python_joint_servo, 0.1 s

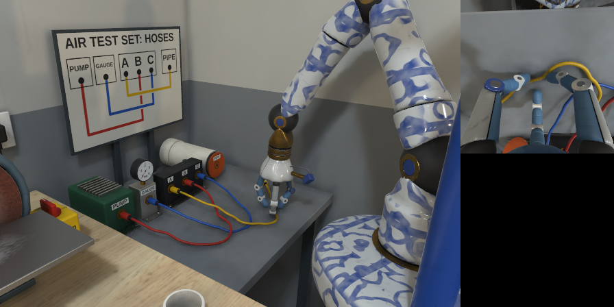R joints 17 31 29 126 -35 26 -43, 436 54 16, 7 1 -100, 13 99 2, 31, tips 0 -22 147, 22 14 146, -19 11 146. Torso joints 523. Base. Camera -265 607 506, 80 -48 -36, -51 -86 1
arm.servo_j([0.299, 0.547, 0.506, 2.206, -0.605, 0.449, -0.758])
arm.gripper.move(0.031)
arm.move_thumb(0.000, -0.022, 0.147)
arm.move_index(0.022, 0.014, 0.146)
arm.move_middle(-0.019, 0.011, 0.146)
torso.move(0.523)
base.move(0.000, 0.000, 0.000)

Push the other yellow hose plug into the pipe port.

arm.servo_j([0.307, 0.540, 0.514, 2.206, -0.598, 0.455, -0.765])
arm.gripper.move(0.029)
arm.move_thumb(0.000, -0.019, 0.146)
arm.move_index(0.022, 0.013, 0.146)
arm.move_middle(-0.017, 0.009, 0.145)
